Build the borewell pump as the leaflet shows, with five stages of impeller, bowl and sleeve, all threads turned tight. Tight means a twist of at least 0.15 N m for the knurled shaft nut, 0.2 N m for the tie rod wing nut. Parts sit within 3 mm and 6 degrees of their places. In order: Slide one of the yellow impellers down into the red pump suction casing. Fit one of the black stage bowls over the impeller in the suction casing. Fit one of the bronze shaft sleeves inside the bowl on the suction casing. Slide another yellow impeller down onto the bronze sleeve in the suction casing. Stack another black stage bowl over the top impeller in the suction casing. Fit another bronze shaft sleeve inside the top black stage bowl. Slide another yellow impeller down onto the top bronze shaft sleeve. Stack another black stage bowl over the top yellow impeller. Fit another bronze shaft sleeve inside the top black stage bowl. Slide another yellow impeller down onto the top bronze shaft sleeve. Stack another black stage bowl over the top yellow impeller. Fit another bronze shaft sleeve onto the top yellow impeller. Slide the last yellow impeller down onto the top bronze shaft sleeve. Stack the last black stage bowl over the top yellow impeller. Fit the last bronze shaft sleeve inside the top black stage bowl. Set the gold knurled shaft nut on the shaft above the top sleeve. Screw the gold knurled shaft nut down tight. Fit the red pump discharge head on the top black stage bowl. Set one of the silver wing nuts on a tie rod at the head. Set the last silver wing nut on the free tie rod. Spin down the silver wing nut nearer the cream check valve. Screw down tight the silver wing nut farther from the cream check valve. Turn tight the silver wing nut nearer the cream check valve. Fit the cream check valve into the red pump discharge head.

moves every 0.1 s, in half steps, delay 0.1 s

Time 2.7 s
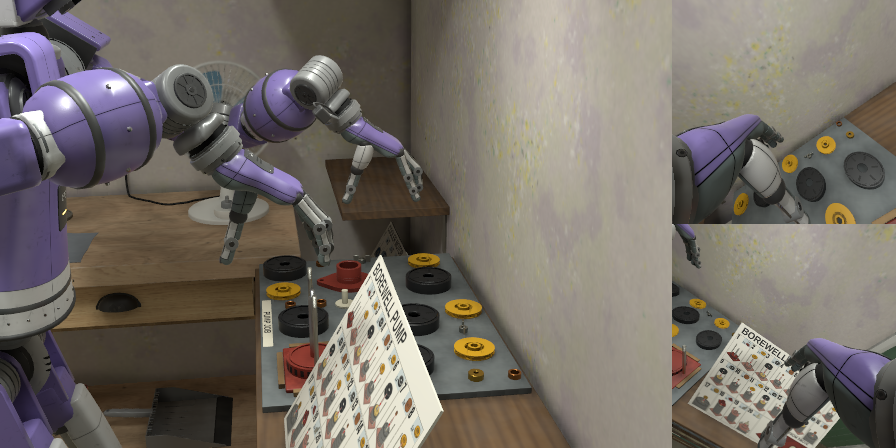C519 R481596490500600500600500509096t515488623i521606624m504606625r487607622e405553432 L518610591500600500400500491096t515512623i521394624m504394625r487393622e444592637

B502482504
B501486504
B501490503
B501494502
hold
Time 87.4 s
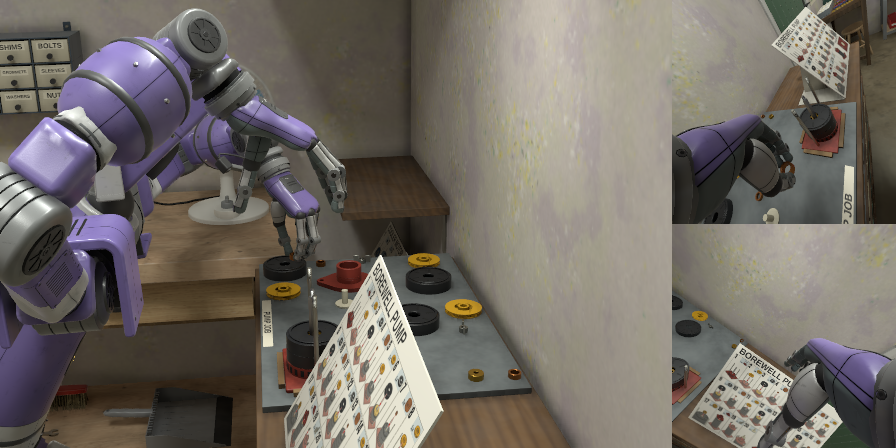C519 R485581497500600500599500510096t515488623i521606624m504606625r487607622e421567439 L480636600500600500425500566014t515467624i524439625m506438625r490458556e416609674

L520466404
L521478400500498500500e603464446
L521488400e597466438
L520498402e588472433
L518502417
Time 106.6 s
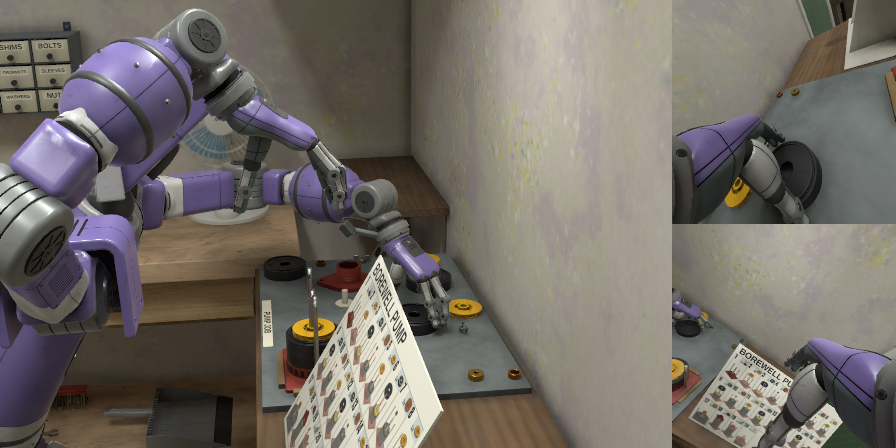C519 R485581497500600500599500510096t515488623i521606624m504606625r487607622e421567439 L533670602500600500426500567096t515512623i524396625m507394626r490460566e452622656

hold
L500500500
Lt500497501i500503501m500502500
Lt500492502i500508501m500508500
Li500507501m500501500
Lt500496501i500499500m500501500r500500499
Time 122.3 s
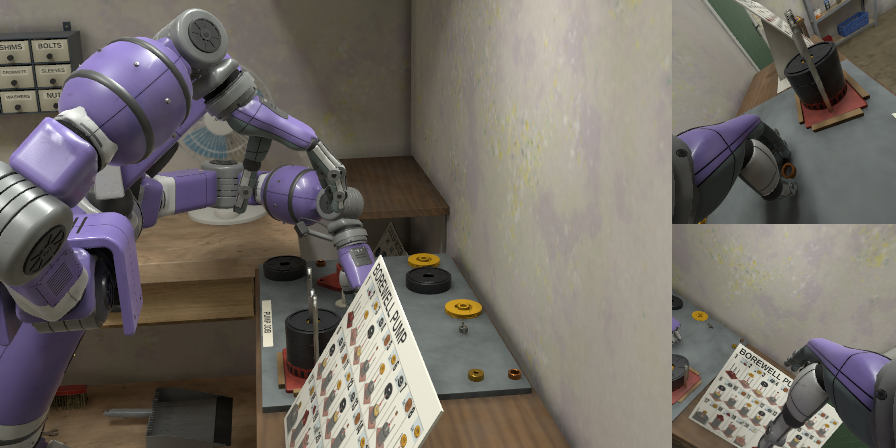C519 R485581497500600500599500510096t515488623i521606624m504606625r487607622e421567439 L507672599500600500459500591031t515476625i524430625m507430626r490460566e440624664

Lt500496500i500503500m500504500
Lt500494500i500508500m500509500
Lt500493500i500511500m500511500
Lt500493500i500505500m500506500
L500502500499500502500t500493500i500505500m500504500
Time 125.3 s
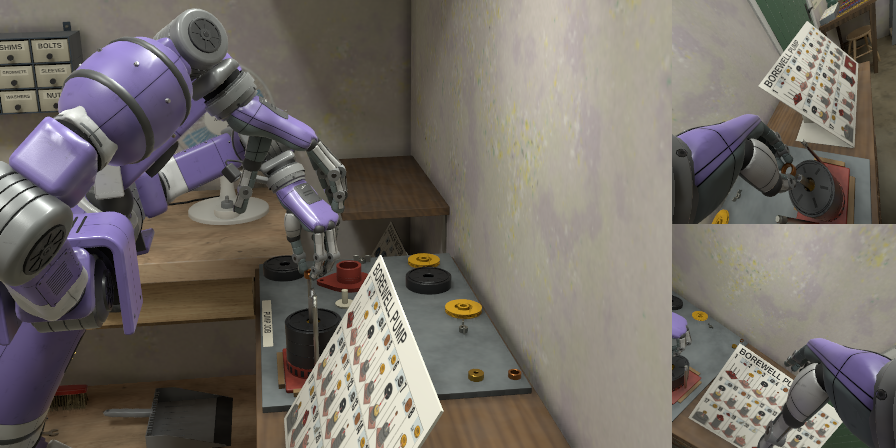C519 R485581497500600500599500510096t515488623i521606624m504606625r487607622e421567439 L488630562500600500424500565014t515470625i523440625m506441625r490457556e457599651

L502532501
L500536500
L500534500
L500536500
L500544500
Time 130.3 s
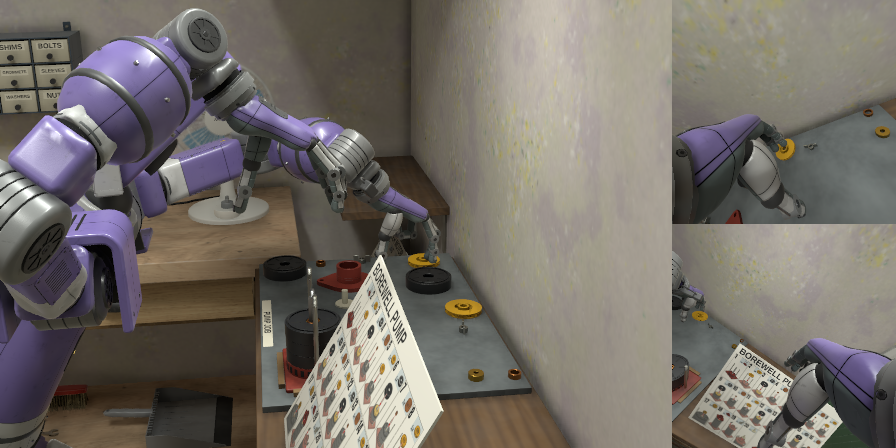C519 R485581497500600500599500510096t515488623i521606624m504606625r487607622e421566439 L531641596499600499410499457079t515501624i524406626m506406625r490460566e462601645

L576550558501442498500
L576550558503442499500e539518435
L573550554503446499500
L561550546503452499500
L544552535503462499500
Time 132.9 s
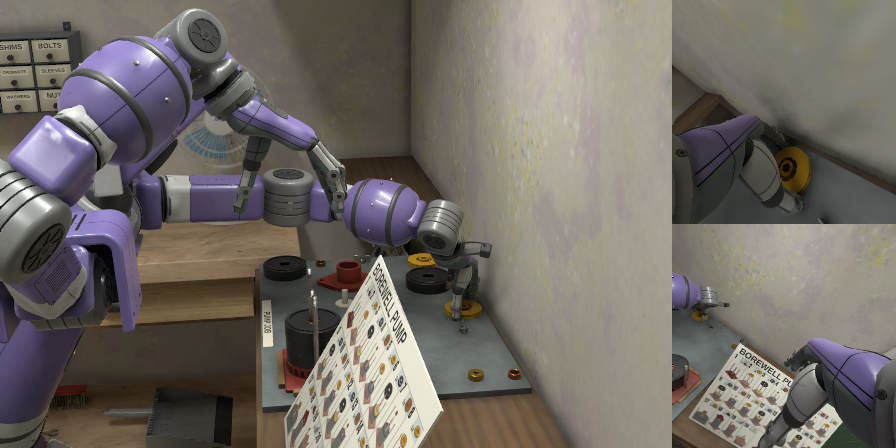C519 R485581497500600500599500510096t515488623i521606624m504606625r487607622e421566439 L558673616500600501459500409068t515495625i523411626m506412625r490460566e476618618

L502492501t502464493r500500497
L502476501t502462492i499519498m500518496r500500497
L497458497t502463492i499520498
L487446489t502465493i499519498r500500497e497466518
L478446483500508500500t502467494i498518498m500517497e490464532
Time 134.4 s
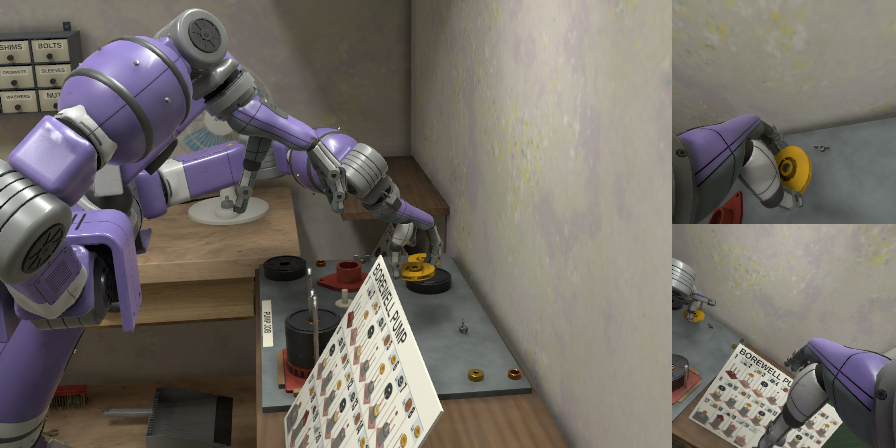C519 R485581497500600500599500510096t515488623i521606624m504606625r487607622e421566439 L531643595501600501417501444063t515492624i524414625m506415625r490456555e465602641

L443462455499538502500t502469495i499515499e485480514
L448470459499536502500i499516499m500515497e485480514
L450474459497534501500t502470495i498515499m500514497
L448480459497534501500t502472496i498514499m500513498
L440482452499534502500t502473496i498513499
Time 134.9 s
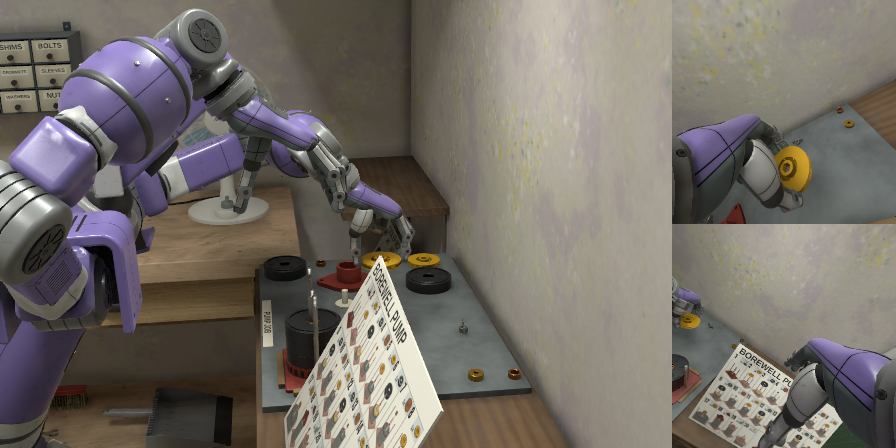C519 R485581497500600500599500510096t515488623i521606624m504606625r487607622e421566439 L516634583501600501403501475062t515492624i524414625m506415625r490456555e461597645

L435484448499534502500t501474497i499513499m500512498
L433490447499536502500t501475497i499512499
L433496447499538502500t501476497m500511498e502492494
L434500450499538502500e502490492
L444502457499532502500
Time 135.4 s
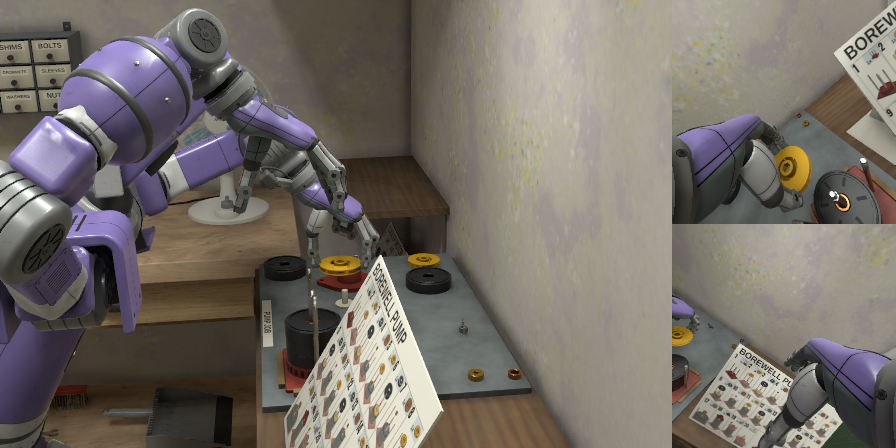C519 R485581497500600500599500510096t515488623i521606624m504606625r487607622e421566439 L498630569500600501400500508062t515492624i524414625m506415625r490456555e461595645

L456502465499526502500
L475502480500516500500
L490500493
hold
L500500500499500502500
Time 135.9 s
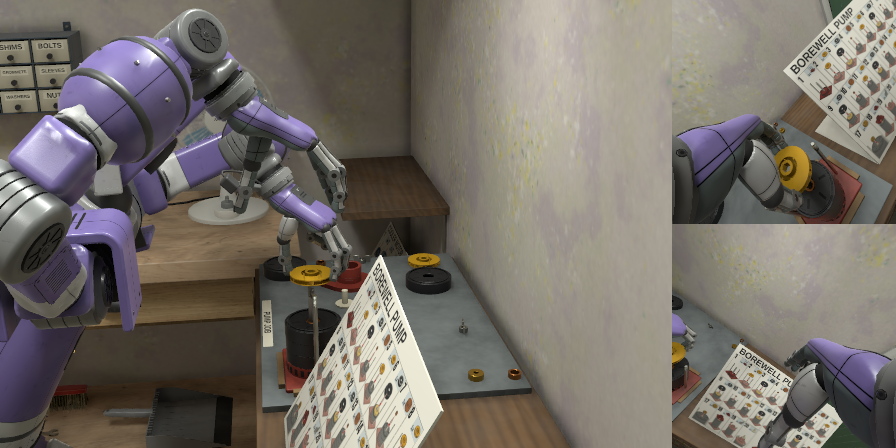C519 R485581497500600500599500510096t515488623i521606624m504606625r487607622e421566439 L488631562500600501404500528062t515492624i524414625m506415625r490456555e462594644

hold
hold
L501510503500502500500
L501522503500506500500
L501528503
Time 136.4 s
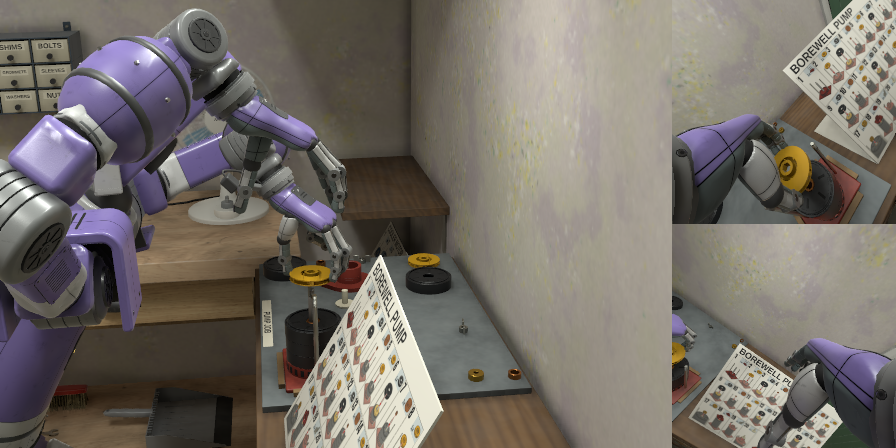C519 R485581497500600500599500510096t515488623i521606624m504606625r487607622e421566439 L488631562500600501404499529062t515492624i524414625m506415625r490456555e462595644

L501530503500504500500
L499530502
L497526501
L500522500
L500520500t500482499i499509500m500509499
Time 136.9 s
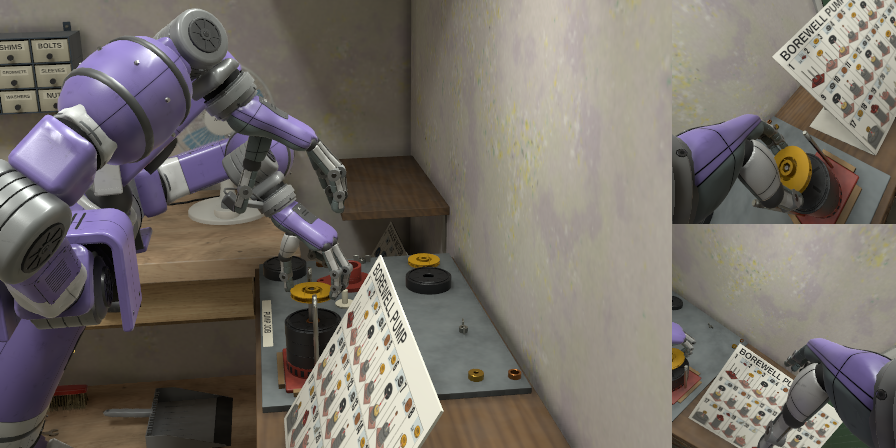C519 R485581497500600500599500510096t515488623i521606624m504606625r487607622e421566439 L488639563499600501405499532062t515492624i524414625m506415625r490456555e461600646

L500512500t500494500i500503500m500503500
L500506500500500500500t500501500i500499500m500499500
Li500498500
Lt500501500i500498500m500498500
Lt501502500i500498500m500498500
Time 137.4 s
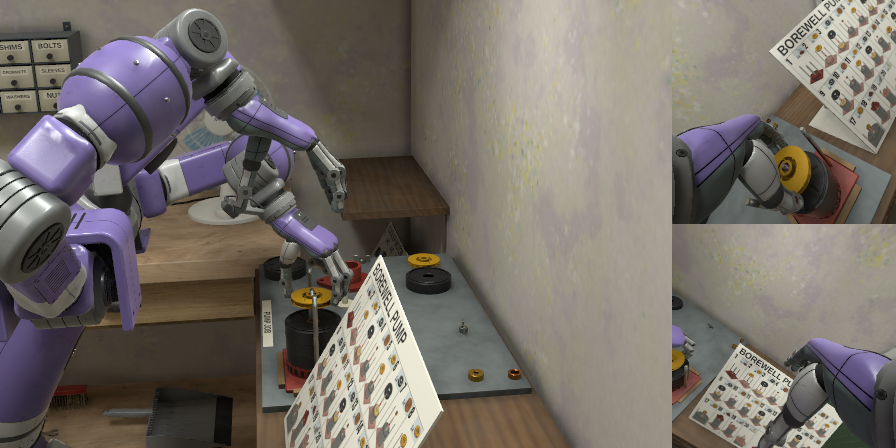C519 R485581497500600500599500510096t515488623i521606624m504606625r487607622e421566439 L488642563500600501405500532066t515494624i524412625m506413625r490456555e462602646

Lt501505500i500496500m500495500r500501502
Lt500504500i500497500m500496500r500502506
Lt500502500i500499500m500498500r500503506
Lr500502507
Lt500499500r500501505
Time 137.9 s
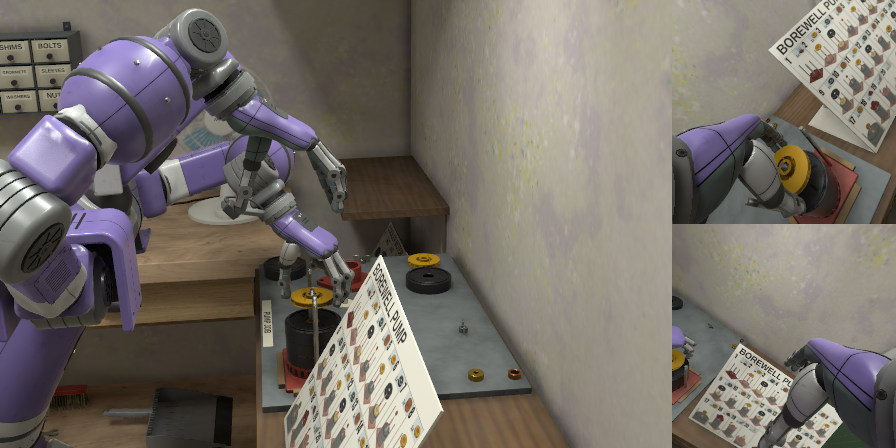C519 R485581497500600500599500510096t515488623i521606624m504606625r487607622e421566439 L488642563500600501405500532075t515498624i524409625m506409625r490459560e462602646

L498492499499500497500
L499484497r500500502
L501480498499500497500
L501482498
Le497490501
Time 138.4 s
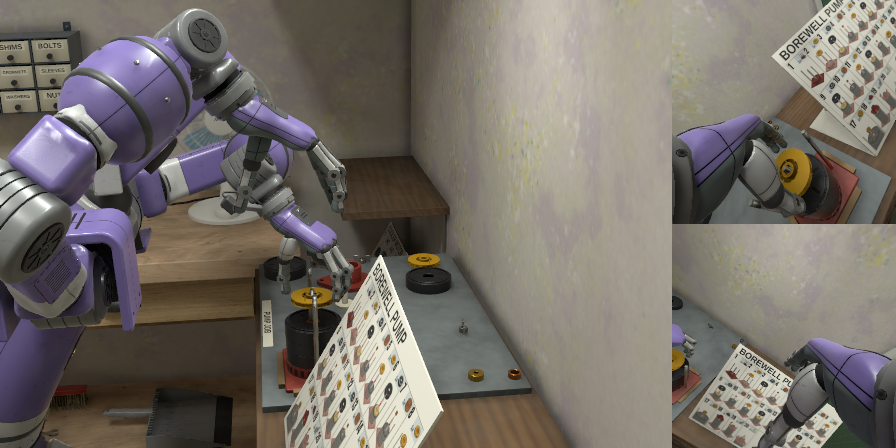C519 R485581497500600500599500510096t515488623i521606624m504606625r487607622e421566439 L488639562501600500405501532074t515498624i524409625m506409625r490460566e461601646

hold
hold
L500500500t500497500i500503500m500503500
Lt500491500i500509500m500508500
Lt499488500i500513500m500512500
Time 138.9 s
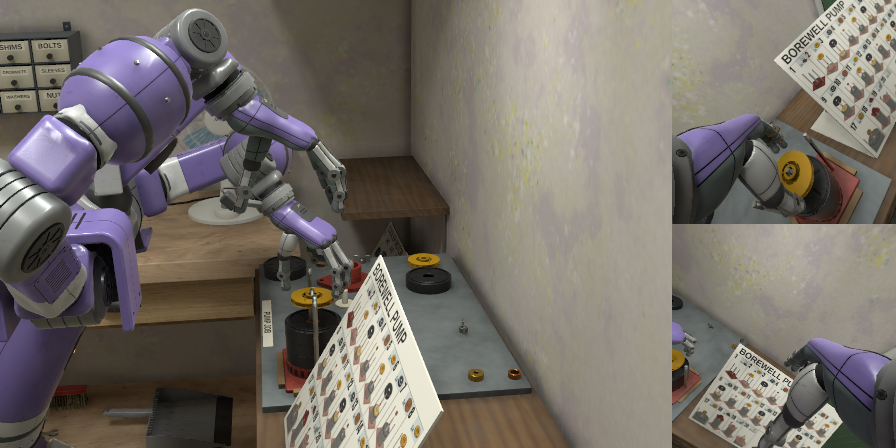C519 R485581497500600500599500510096t515488623i521606624m504606625r487607622e421566439 L488638562501600500405501532070t516496624i524411625m506410625r490460566e461599646

Lt500497500i500502500m500501500
Lt500486499i499506500m500507499r500500498
Lt500498500i500503500m500504500r500500501
Lt500497500r500500501
Lt500492499i500505500m500504500r499500500
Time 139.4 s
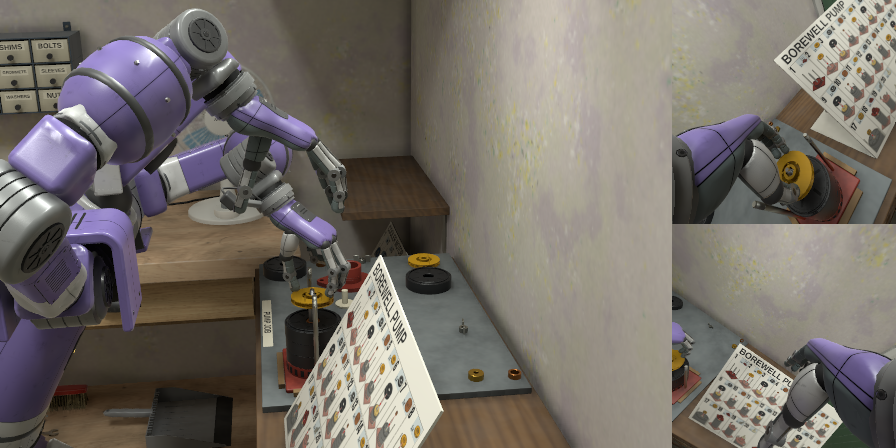C519 R485581497500600500599500510096t515488623i521606624m504606625r487607622e421566439 L488638562501600500405501532046t515483624i523422625m506421625r490460566e461599646

Lt500501500i500501500m500501500r500500499
Lt500502500i500499500r501500500
Lm500499500r500500501
Lm500499500
hold
L500502500
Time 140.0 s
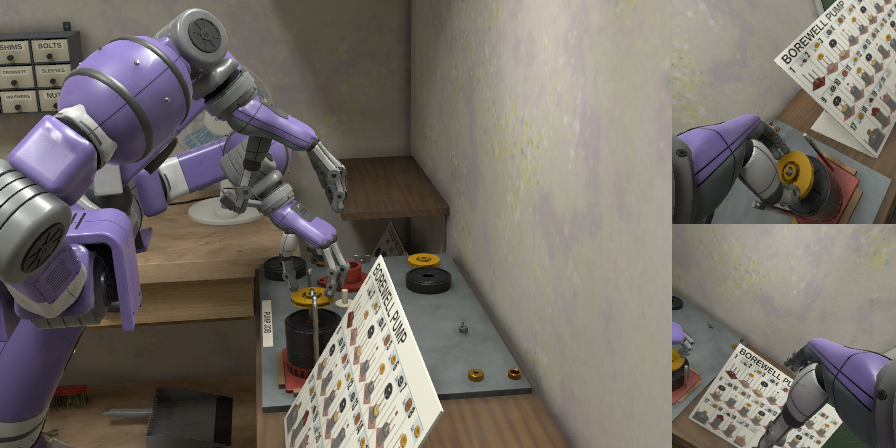C519 R485581497500600500599500510096t515488623i521606624m504606625r487607622e421566439 L488638562501600500405501532047t515484624i524422625m506422625r490460566e461599646

L498508499498500499500
L498516499
L499524502
L499534502
L500548500
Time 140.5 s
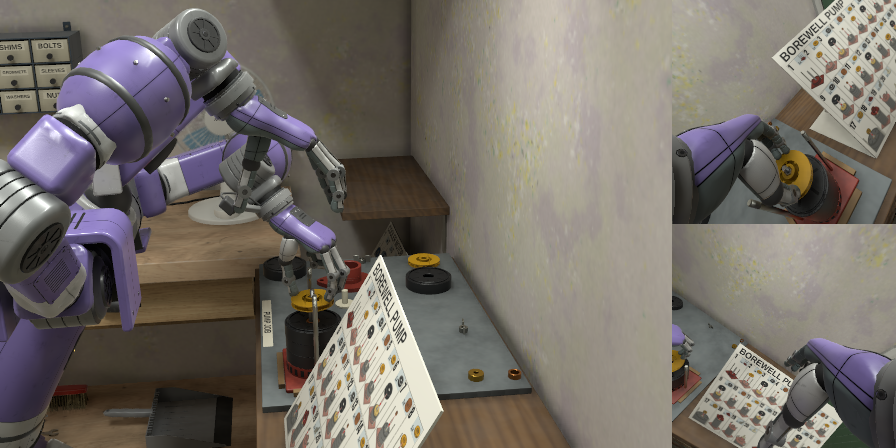C519 R484581497500600500599500510096t515488623i521606624m504606625r487607622e421566439 L488640562502600499405503532047t515484624i524422625m506422625r490460566e461601646

L500554500
L498552499m500499501
L497542501
L497530501e500510500
Lm500499501
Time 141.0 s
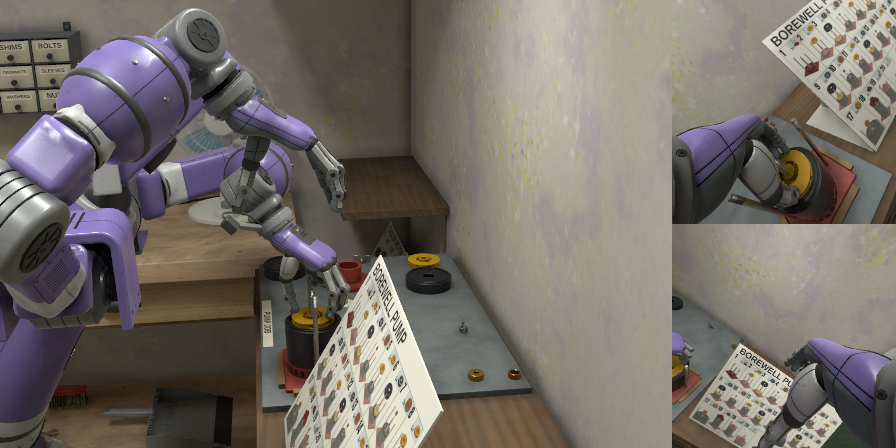C519 R484581497500600500599500510096t515488623i521606624m504606625r487607622e421566439 L488647562502600498405503532047t515484624i523422625m506422625r490460566e462606647

Lt500500501
L499528502
L499526502t501503501i501497500m500497501
L499516502
L499502502t501504501i501497500m501496501
L499490502i500499500
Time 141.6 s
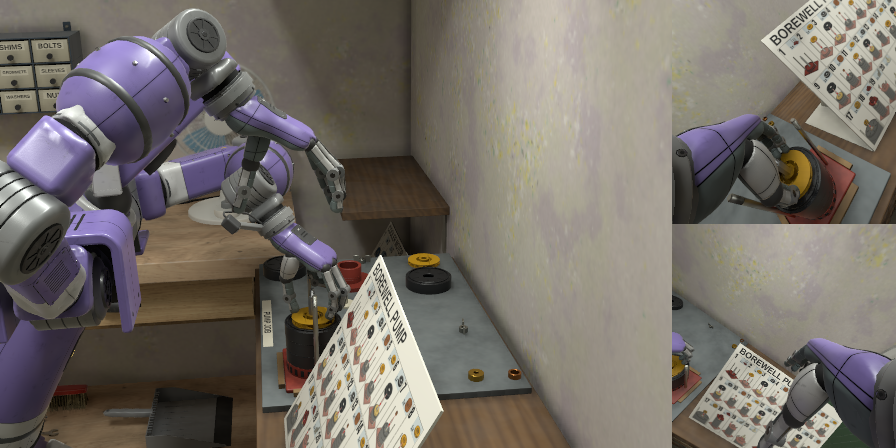C519 R484581497500600500599500510096t515488623i521606624m504606625r487607622e421566439 L488647562501600499405501532048t515484624i524420625m506422625r490460566e462605646

L500476500t500504501i499499500m500495501
L500464500t500507500i499494500m500493500
L500456500t500511499i500488500m500489499
L506434508t500515499i500485500m500486499
L513418519t500517499i500484500m500484500e482458509
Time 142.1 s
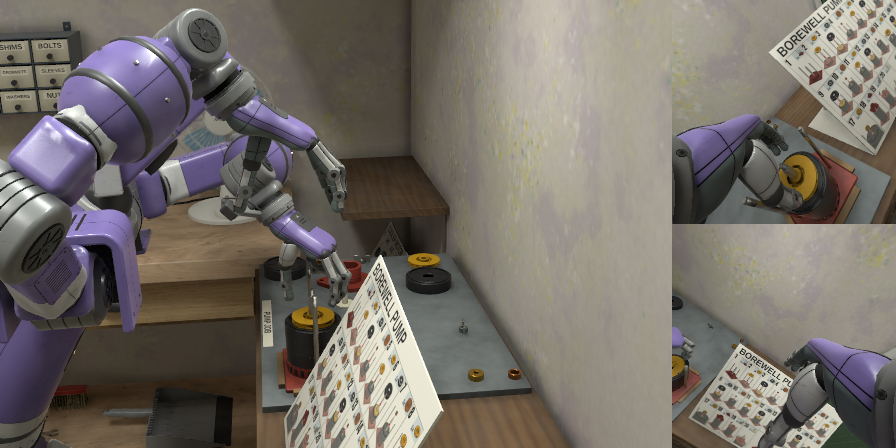C519 R485581497500600500599500510096t515488623i521606624m504606625r487607622e421566439 L488641562502600499405502532066t515493625i524413625m507412626r490460566e461602646

L529438547500502500500t500514499i500488499m500486500e465476533
L548466574500506500500i500492499
L558490589500506500500
L560504590500506500500
L561514593500506500500
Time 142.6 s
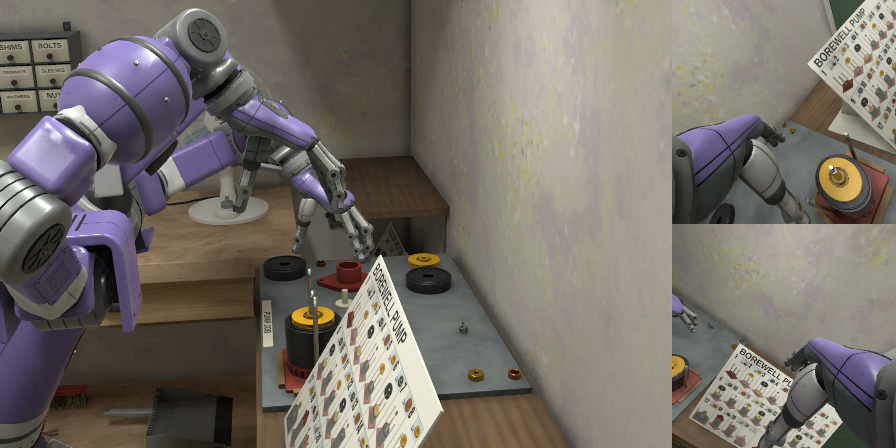C519 R485581497500600500599500510096t515488623i521606624m504606625r487607622e421566439 L497627577502600499406502535096t515512623i524395625m507394625r490460566e452599656

L562522591500506500500
L558530588502506501500e467520525
L557536587502506501500
L555540584500506500500
L555542584500506500500
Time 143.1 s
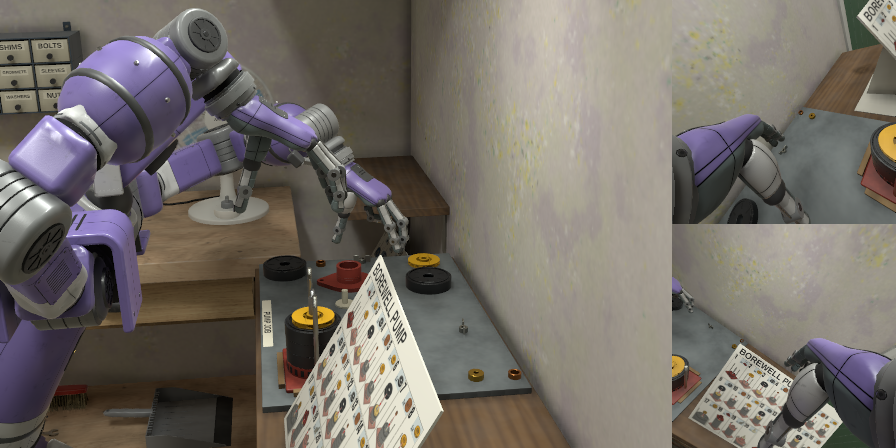C519 R485581497500600500599500510096t515488623i521606624m504606625r487607622e421566439 L513634601501600499408501540096t515512623i524394624m507393625r490460566e442606664

L555542584503506499500
L557542585503506499500
L556542583501506498500
L556542583500506500500
L553542584e526508485
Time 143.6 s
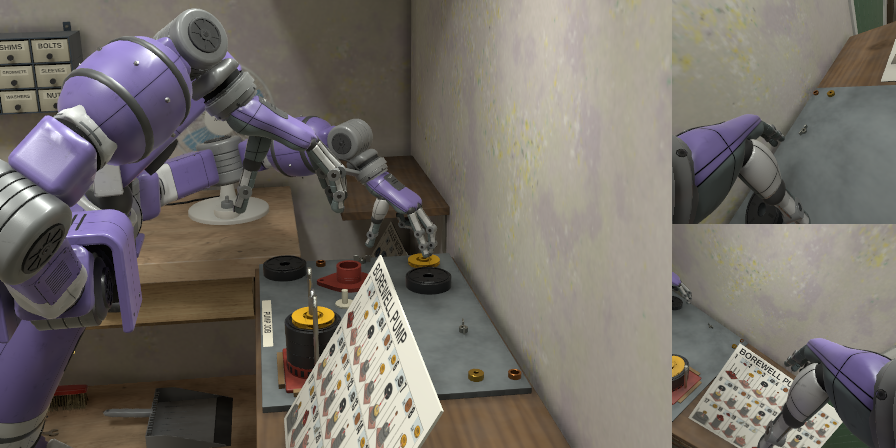C519 R485581497500600500599500510096t515488623i521606624m504606625r487607622e421566439 L529645624500600499411501545096t515512623i524394624m507393625r490460566e441613665

L556542583503504499500
L551546577503506499500
L545552569500506500500
L530550545
L513542519503500499500
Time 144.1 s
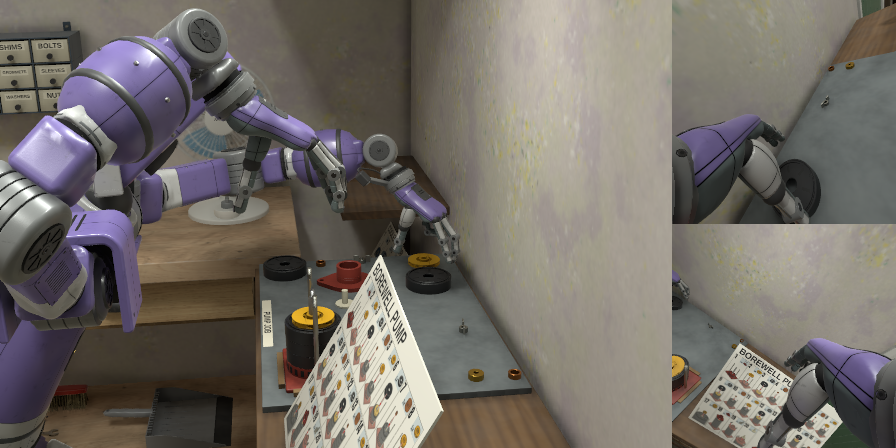C519 R485581497500600500599500510096t515488623i521606624m504606625r487607622e421566439 L543657645500600499413500550096t515512623i524394624m507393625r490460566e450617658

L505522506
L499506502
L500500500
hold
hold
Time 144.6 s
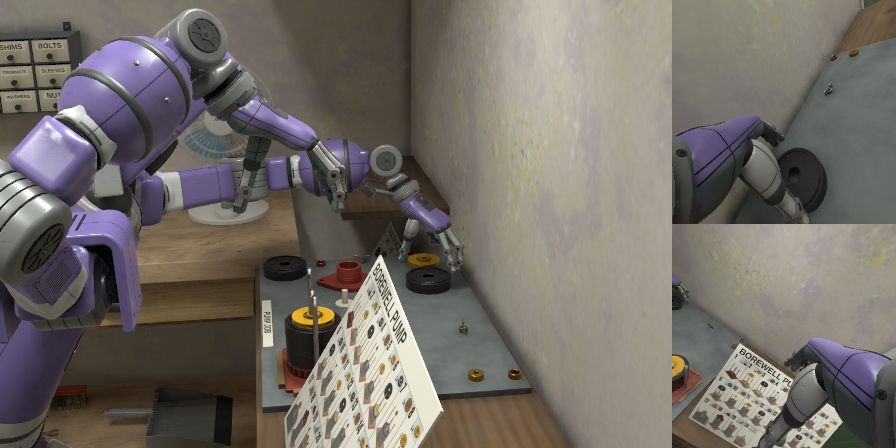C519 R485581497500600500599500510096t515488623i521606624m504606625r487607622e421566439 L545663648500600500413500550096t515512623i524394624m507393625r490460566e452619656

hold
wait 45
L500510500
L502518501
L502526501
L500530500
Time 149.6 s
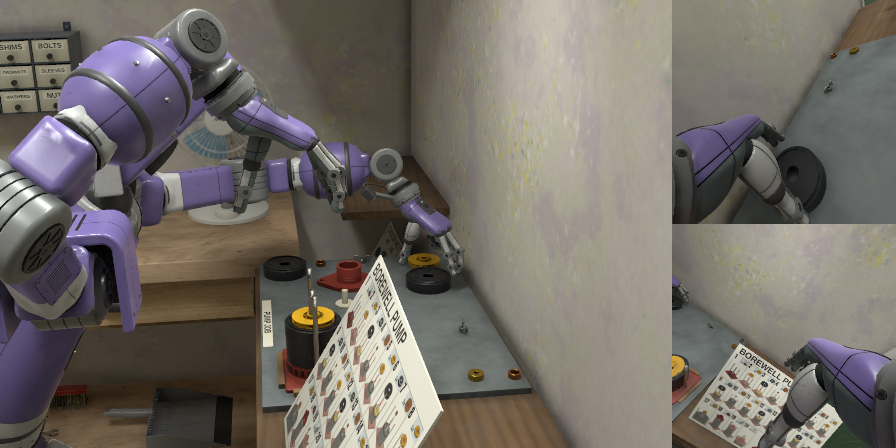C519 R485581497500600500599500510096t515488623i521606624m504606625r487607622e421566439 L545665648500600500413500550096t515512623i524394624m507393625r490460566e452620656

L499528502
L500520500
L500512500
hold
hold
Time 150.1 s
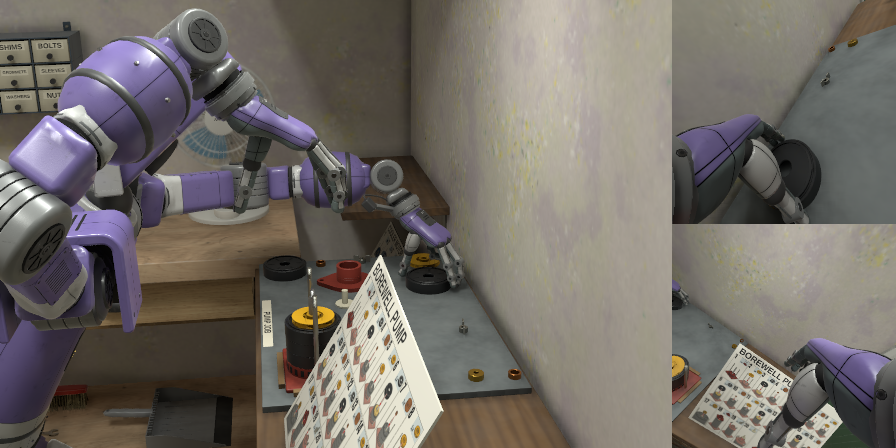C519 R485581497500600500599500510096t515488623i521606624m504606625r487607622e421566439 L545671648500600500413500550096t515512623i524394624m507393625r490460566e452623656

Lt500493501i500507501m499503500
Lt500491501i500509501m499509500
Lt500492501i500508501m500512500
Lt500498501i500502501m500499500
Lt500491502i499505501m500498500r500500498
Lt500483503i499508502m500502501r500500497
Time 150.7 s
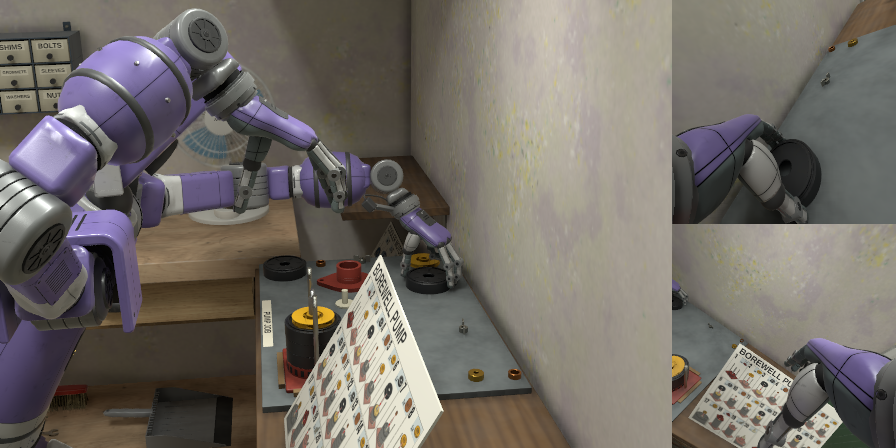C519 R485581497500600500599500510096t515488623i521606624m504606625r487607622e421566439 L545671648500600500413500550091t515507624i524401625m506401625r490460566e452623656

L500498500t501480502i499510502m500507501
L500484500i499511502r500500497
L499468497i499513502m500507500r500500497
L488446484
L477430466r500499497e476466524
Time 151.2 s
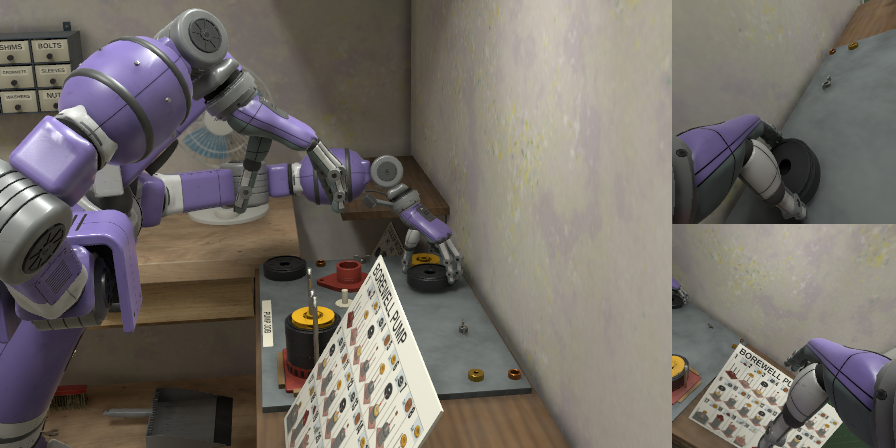C519 R485581497500600500599500510096t515488623i521606624m504606625r487607622e421566439 L545668648500600500413500550088t515503625i524400625m506399626r490460562e452621656

L464432447
L455448431
L451454424r500499497
L449454423
L449454423
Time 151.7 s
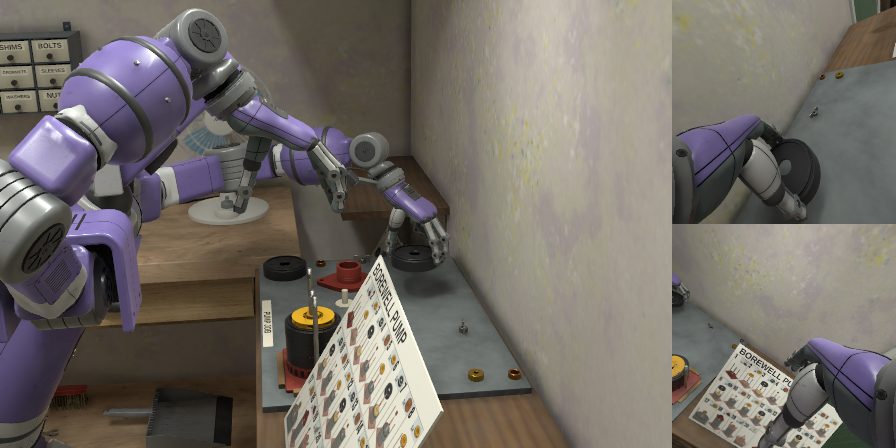C519 R485581497500600500599500510096t515488623i521606624m504606625r487607622e421566439 L535652633500600500413500550088t515504625i524400625m506400626r490458558e444615663

L449454423r500499499
L451454424e495476503
L451454424e497474501
L449454421
L449458421
